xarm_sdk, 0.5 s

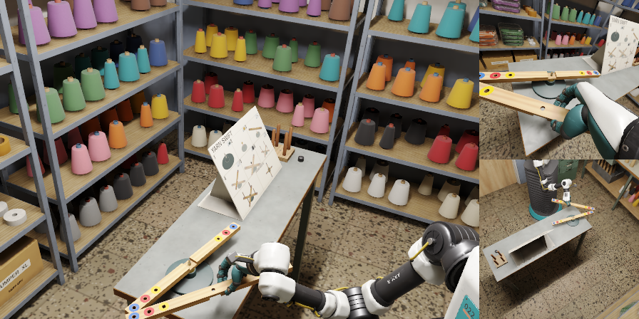R 492 -393 97, 37 6 -93, 15 -99 -1, 26, tips 13 26 124, 23 66 125, 6 67 124, -10 43 56, -22 42 51. Base. Camera 664 454 1044, -19 -83 -52, -98 19 6
arm.set_servo_cartesian([492.0, -393.2, 97.3, -179.6, -21.8, 8.5])
arm.set_gripper_position(227)
arm.move_thumb(13.1, 26.0, 123.6)
arm.move_index(23.3, 66.2, 124.8)
arm.move_middle(6.3, 67.2, 124.4)
arm.move_ring(-10.4, 43.2, 55.7)
arm.move_little(-21.9, 41.6, 50.6)
base.move(0.0, 0.0, 0.0)

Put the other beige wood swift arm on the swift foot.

arm.set_servo_cartesian([519.5, -453.4, 97.7, -179.8, -22.0, -13.6])
arm.set_gripper_position(95)
arm.move_thumb(19.0, 61.6, 108.7)
arm.move_index(21.2, 48.7, 118.9)
arm.move_middle(5.4, 49.6, 117.1)
arm.move_ring(-10.7, 43.5, 55.5)
arm.move_little(-21.2, 41.1, 51.4)
base.move(-0.1, -0.1, 0.0)
